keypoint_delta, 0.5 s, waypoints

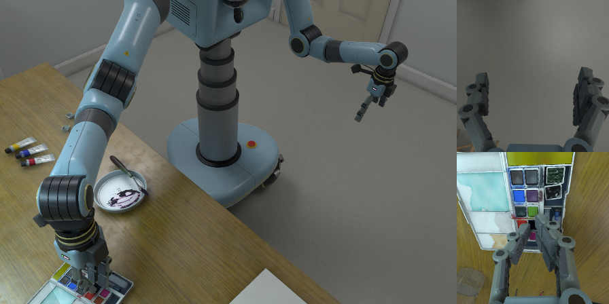R -252 728 365, -1 99 -12, 48 11 87, 8. L 475 882 1062, -6 100 6, 71 0 70, 104. Camera 1505, 0 71 70, 100 0 0

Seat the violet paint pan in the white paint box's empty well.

R500507499497499498502500506 L500500500
